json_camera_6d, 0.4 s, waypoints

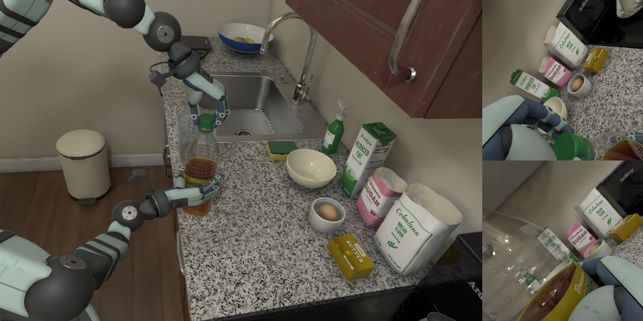R -98 29 844, 31 -64 71, 94 30 -15, 75, tips 13 -4 104, 18 89 104, 3 79 106, -10 82 104. L -74 -86 740, -14 77 62, -99 -8 -13, 27, tips 14 -19 104, 18 -57 105, 4 -60 106, -11 -52 102. Camera 680, 13 -77 -62
{"right": {"position": [-0.098, 0.029, 0.844], "rotation": [0.115, -0.712, -0.693, 0.944, 0.295, -0.146], "gripper": 0.075, "thumb": [0.013, -0.004, 0.104], "index": [0.018, 0.089, 0.104], "middle": [0.003, 0.079, 0.106], "ring": [-0.010, 0.082, 0.104]}, "left": {"position": [-0.074, -0.086, 0.740], "rotation": [0.047, 0.635, -0.771, -0.989, -0.080, -0.126], "gripper": 0.027, "thumb": [0.014, -0.019, 0.104], "index": [0.018, -0.057, 0.105], "middle": [0.004, -0.060, 0.106], "ring": [-0.011, -0.052, 0.102]}}

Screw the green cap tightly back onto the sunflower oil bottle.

{"right": {"position": [-0.098, 0.030, 0.846], "rotation": [0.157, -0.710, -0.687, 0.984, 0.056, 0.167], "gripper": 0.059, "thumb": [0.017, 0.033, 0.102], "index": [0.016, 0.067, 0.108], "middle": [0.004, 0.066, 0.104], "ring": [-0.010, 0.082, 0.104]}, "left": {"position": [-0.075, -0.086, 0.743], "rotation": [-0.585, 0.444, -0.679, -0.799, -0.460, 0.387], "gripper": 0.012, "thumb": [0.015, -0.053, 0.091], "index": [0.017, -0.039, 0.099], "middle": [0.004, -0.048, 0.102], "ring": [-0.010, -0.049, 0.101]}}
